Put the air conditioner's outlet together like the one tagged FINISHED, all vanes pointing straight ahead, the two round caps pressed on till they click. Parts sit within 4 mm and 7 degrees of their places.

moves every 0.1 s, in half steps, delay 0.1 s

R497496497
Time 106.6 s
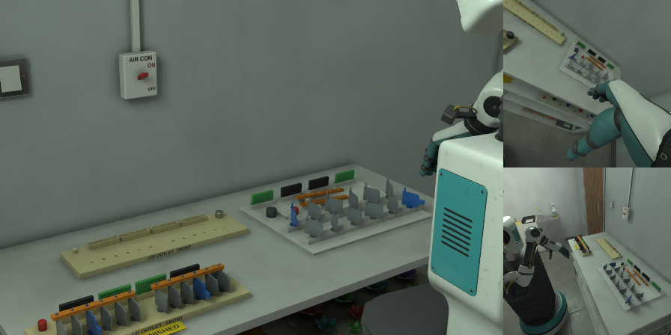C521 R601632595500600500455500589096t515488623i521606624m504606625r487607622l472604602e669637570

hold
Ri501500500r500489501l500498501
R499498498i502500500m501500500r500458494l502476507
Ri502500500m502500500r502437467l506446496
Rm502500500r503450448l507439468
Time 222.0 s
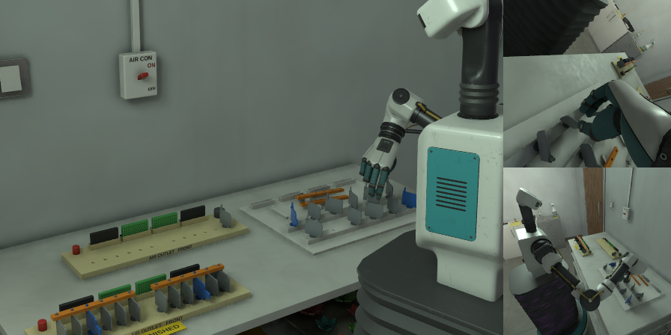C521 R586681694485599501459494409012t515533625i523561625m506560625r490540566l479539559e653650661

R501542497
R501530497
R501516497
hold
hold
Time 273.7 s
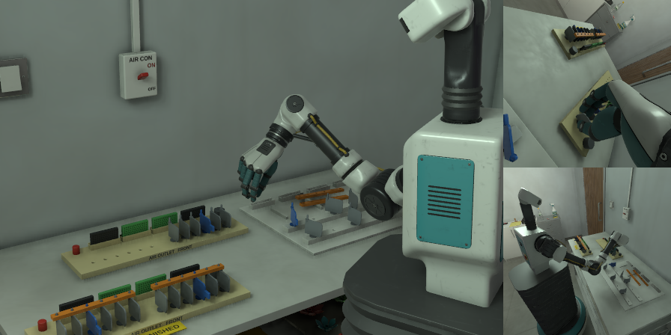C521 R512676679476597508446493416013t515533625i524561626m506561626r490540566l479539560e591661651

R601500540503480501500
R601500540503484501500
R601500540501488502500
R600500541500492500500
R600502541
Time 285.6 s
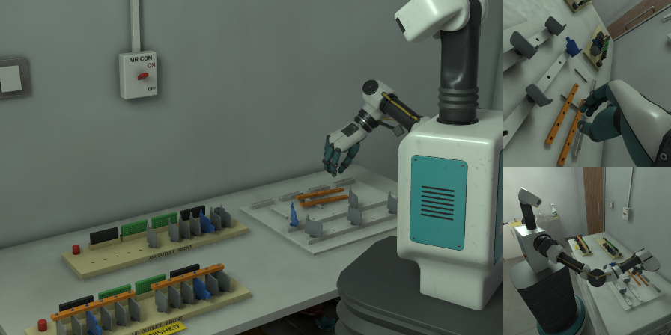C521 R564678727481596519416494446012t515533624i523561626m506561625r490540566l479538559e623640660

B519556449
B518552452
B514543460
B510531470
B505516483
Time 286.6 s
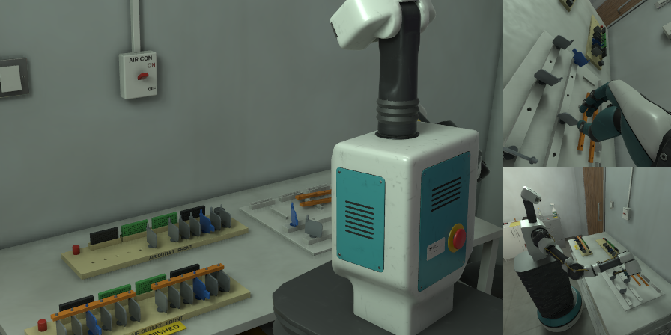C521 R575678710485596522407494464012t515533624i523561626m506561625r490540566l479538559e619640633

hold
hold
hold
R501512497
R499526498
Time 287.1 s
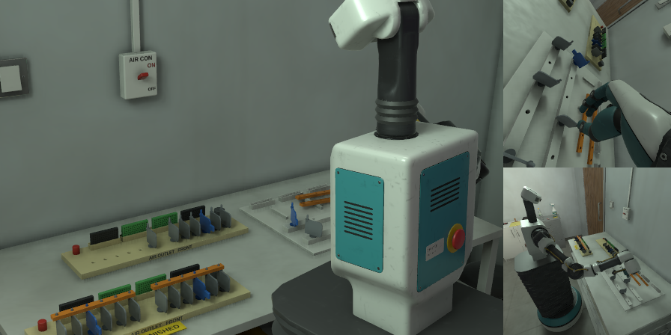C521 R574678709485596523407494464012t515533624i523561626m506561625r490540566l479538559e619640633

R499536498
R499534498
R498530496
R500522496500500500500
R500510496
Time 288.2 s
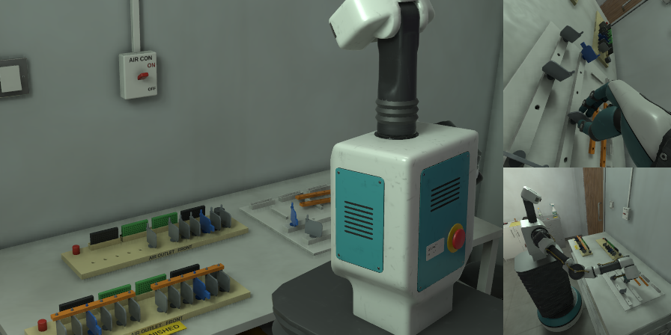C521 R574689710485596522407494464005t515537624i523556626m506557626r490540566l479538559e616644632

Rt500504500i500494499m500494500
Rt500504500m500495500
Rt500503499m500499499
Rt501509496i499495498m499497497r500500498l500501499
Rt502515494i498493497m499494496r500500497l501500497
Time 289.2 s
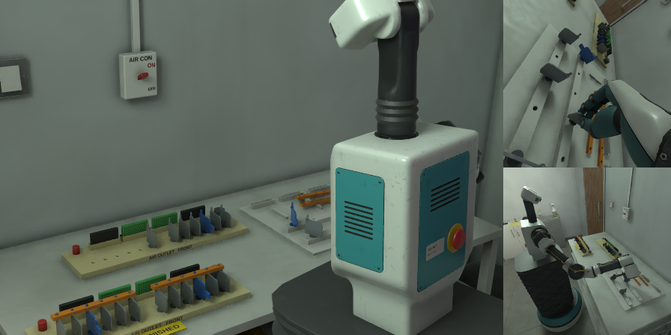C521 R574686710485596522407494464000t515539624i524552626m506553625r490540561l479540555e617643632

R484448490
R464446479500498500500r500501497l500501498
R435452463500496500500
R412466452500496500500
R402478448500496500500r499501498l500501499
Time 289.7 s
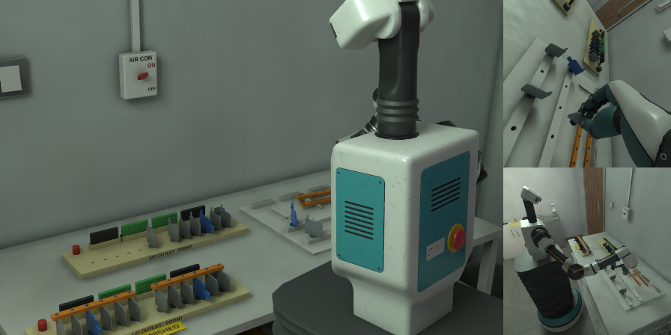C521 R562674703485596522408494462000t515539624i524552626m506553625r491541557l479541552e617643632

R397486448500496500500
R395490447501494502500
R397492446501494502500
R397492448500494500500
R397492448500492500500
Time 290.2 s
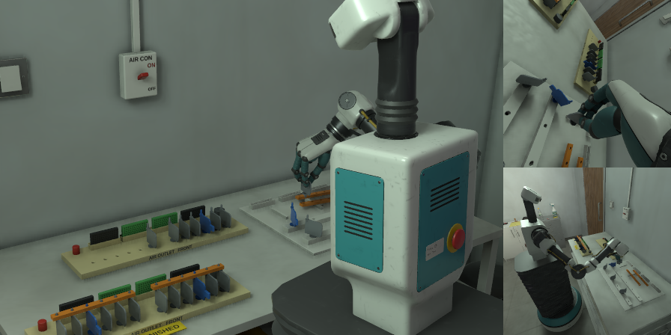C521 R535672690484596521409494458000t515539624i524552626m506553625r490542556l478541551e602654630

R395492447500492500500
R397492446500494500500
R397492446500494500500
R397492448500492500500
R397492448500492500500
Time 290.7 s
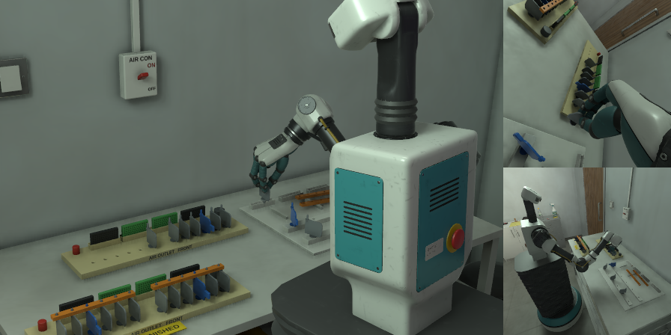C521 R511671678483596520412494453000t515539624i524552626m506553625r490542556l478541551e581661625

R397492446500492500500
R397492446500494500500
R397492448503494501500
R397492448503494501500
R397494448500494500500i497491496m500494497r500501499l500500499
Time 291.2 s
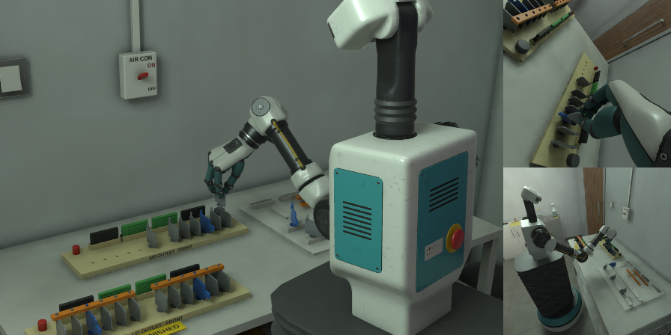C521 R481670663482596519415495447000t515539624i524552626m506553625r490542556l478541551e549660612

R397492448500494500500
R397492446500494500500
R397492446501494502500
R400494449
R406498452502496499500
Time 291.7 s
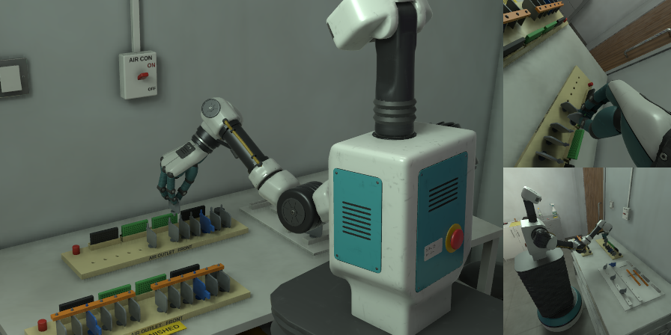C521 R455669650481597518418494443000t515539624i523552625m507553625r490543555l478542550e531650602

R422502458502496499500
R441508467
R464510479
R484504490501500502500
hold
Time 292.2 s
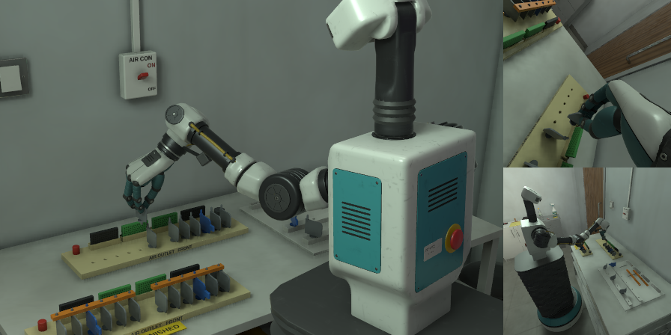C521 R441672643481597518419495441000t515539624i523552625m507553625r490543555l478542550e524643598

R501496497
hold
hold
R499518498496506502500
R499542498495512504500t502515494i499492497r500501500
R501562497495510504500
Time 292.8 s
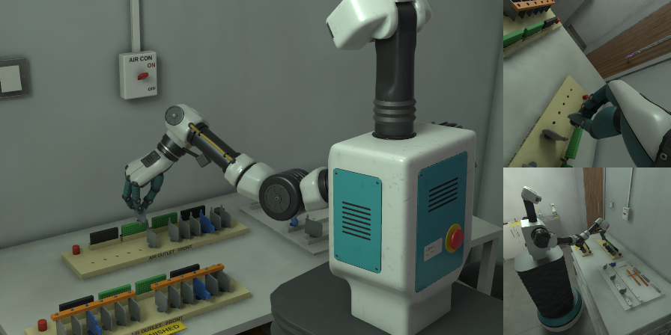C521 R441674643480597517418493443000t515539624i523552625m507553625r490543555l478542550e525645598

R498560496
R500550496500502500500
R500538496
R501526497
R501516497
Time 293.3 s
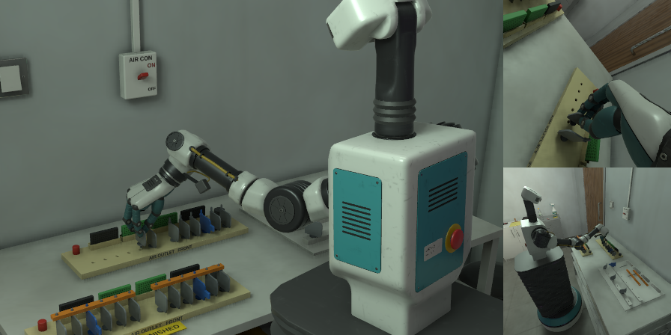C521 R441687643480597516416491447000t515539624i525552625m507554625r490543555l478542550e526649596

R501506497
hold
hold
Rt502511496i497494497m499495498
Rt501504499i499498499m500498499
Rt500499500i500501500m500501500
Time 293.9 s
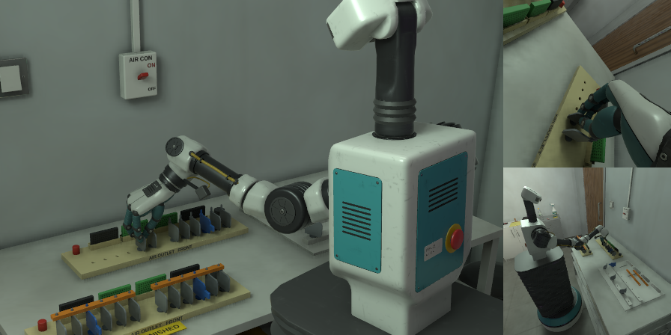C521 R441690643480596517416491447000t515539624i524552625m506554625r490543555l478542550e527649596

Rt500497500i501503500m500503500
Rt500495500i501505500m500505500
hold
Rt500499500i500506500m500503500r500498502l500499502
Rt500499500i499504500m500502500r500499504l500499503
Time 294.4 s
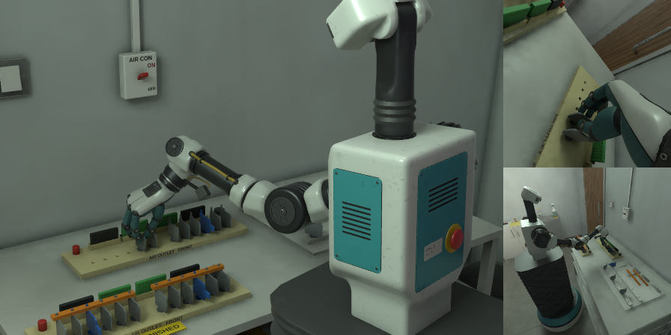C521 R441690643480597517416491447009t515534624i525557625m507559625r490543556l478541551e527649597

R501492497r500498507l501498506
R504474498l501500504
R512454501r500499503l501500502
R533438509r500500502l500500502
R559438519r500500502
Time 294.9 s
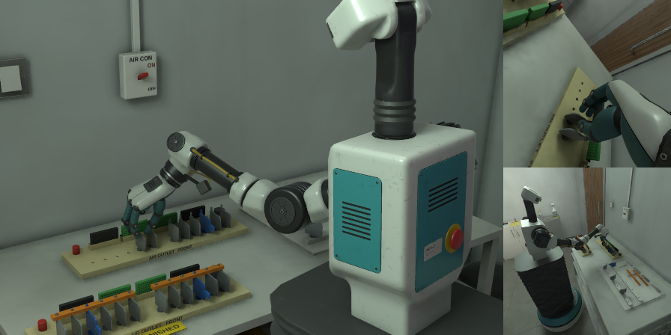C521 R442686643480596517416491447012t515534624i524561625m507560625r490541563l478540556e527649597

R583452528r500500502
R599470534r500500502l500500502
R609486538
R612494539l501500501
R611498538
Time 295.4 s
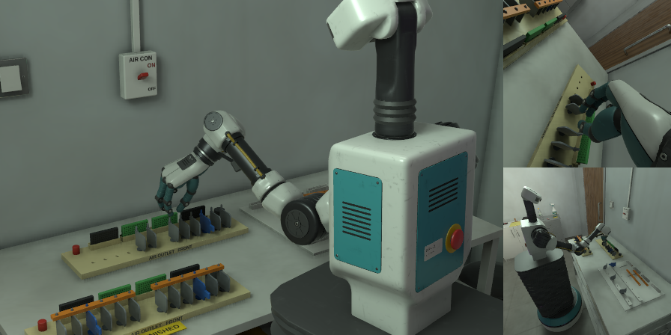C521 R466675652479596517416491447012t515533624i524561625m507560625r490541566l478540559e541661604

R611500538499500498500l501499500
R609500538497502497500
R609500538497504497500
R609498538497506497500
R609498538497508497500
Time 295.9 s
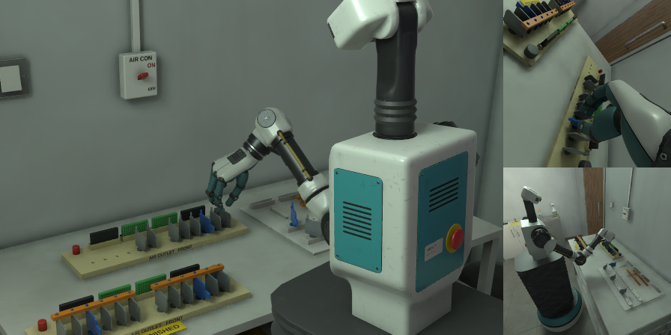C521 R494676663481597516415492448012t515533624i524561625m507560625r490541566l479539559e567667615

R608498539496508495500
R608498539496510495500
R608498539496510495500
R607498537497510497500
R609498538497508497500
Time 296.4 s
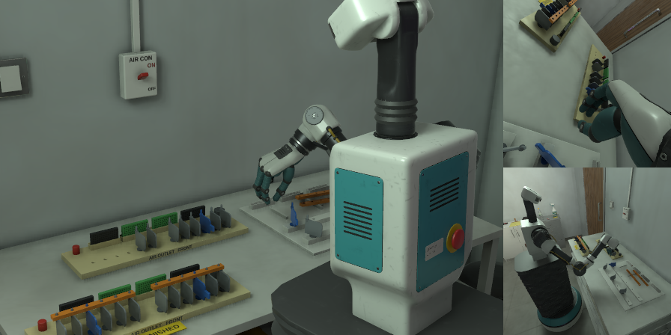C521 R520676673485598514411493455012t515533624i524561625m507560625r490541566l479539559e591664623

R609498538497508497500
R608498539496508495500
R609498538496508495500
R609498538497506497500
R609496538497504499500
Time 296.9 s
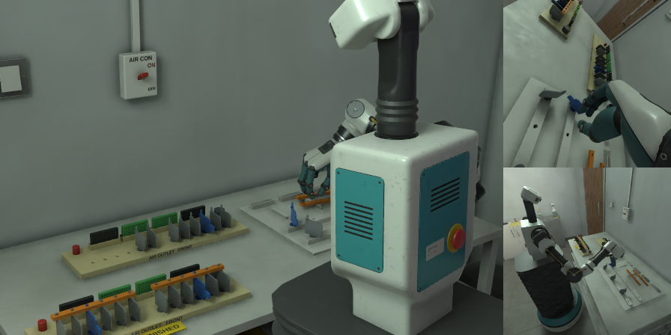C521 R548677684489599512408494462012t515533624i524561625m507560625r490541566l479539559e619650628

R609496538
R609498538
R609500538
R609498537
R601500534
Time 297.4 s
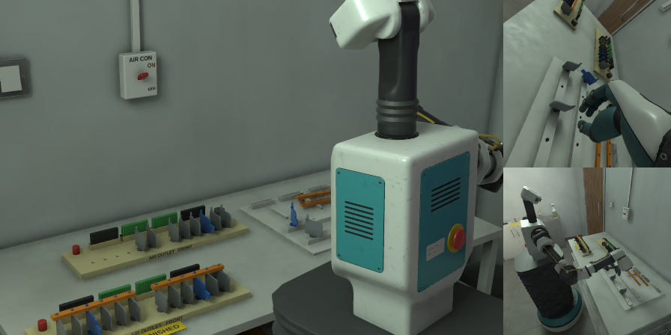C521 R577677695490599511407494464012t515533624i524561625m507560625r490541566l479539559e633634628

R593504531
R573512522
R553514516
R527508506
hold
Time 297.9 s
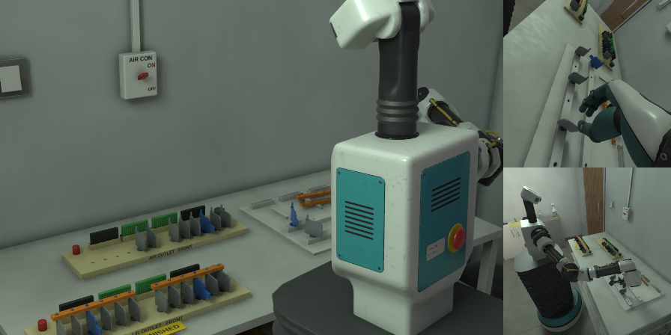C521 R599680704489599510407493464012t515533624i524561625m507560625r490541566l479539559e628633631

hold
hold
hold
hold
R499498494
hold
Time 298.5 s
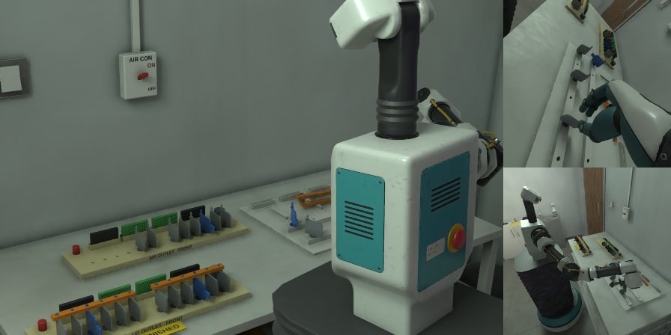C521 R600680704490599510407494464012t515533624i524561625m507560625r490541566l479539559e629633631

hold
hold
R499512494502502499500
R499530494
R499534494
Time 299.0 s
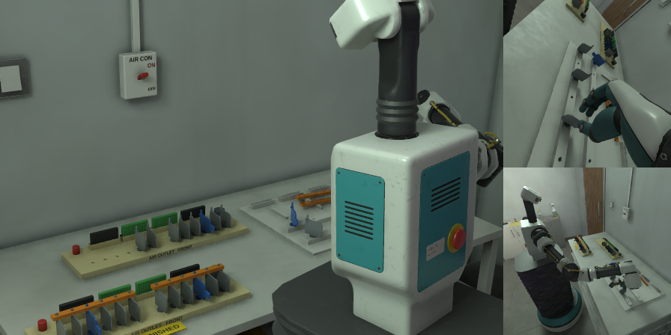C521 R600684703490599511407495465012t515533624i524561625m507560625r490541566l479539559e629634631

R498528495
R498514495
hold
hold
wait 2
R500496496t500503500i500495500m500495500
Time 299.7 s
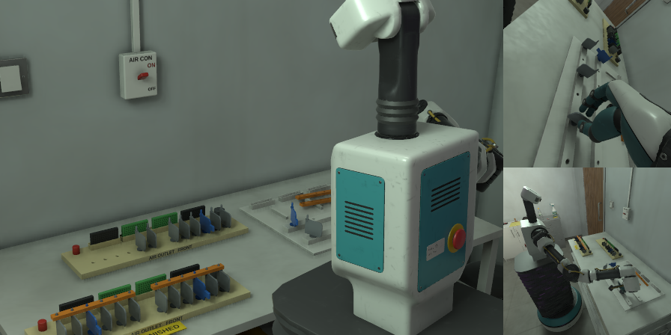C521 R599688703490599511407495465012t515533624i524561625m507560625r490541566l479539559e628636631

hold
Rt500503501i500495500m500495500
Rt500503501i500495500m500495500
Rt500504500i500495500m500495500
Rt500506500
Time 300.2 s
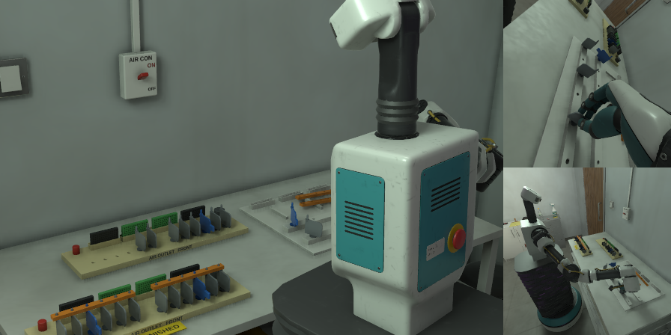C521 R599688703490599511407495465001t515537625i524553626m507553626r490541566l479539559e628636631

R500492496t500505498i499498499m500499499
R500484496t501511496i498496498m499496497r500500498l500501498
R500476496t502516494i498493497m499493496r500500497l500500497
R501468493t502516494l501500497
R494460492i498492497m499492496r500500497l501501498
